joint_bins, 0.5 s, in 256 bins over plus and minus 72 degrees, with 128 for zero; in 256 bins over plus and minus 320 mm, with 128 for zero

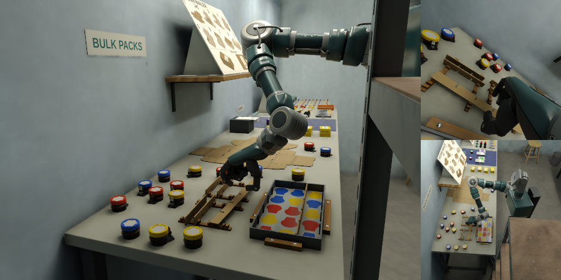R joints 99 17 -135 124 -140 82 -36, 444 -44 41, 9 -3 -100, 94 -34 9, 21, tips 17 22 106, 17 72 107, 6 44 74, -10 40 66, -21 39 60. Torso joints 695. Base. Camera 427 739 367, 11 -97 -23, -99 -11 -3

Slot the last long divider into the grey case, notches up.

127 128 127 127 127 126 128 56 128 128 128 128 128 128 128 128 128 128 128 128 128 128 128 128 128 128 128
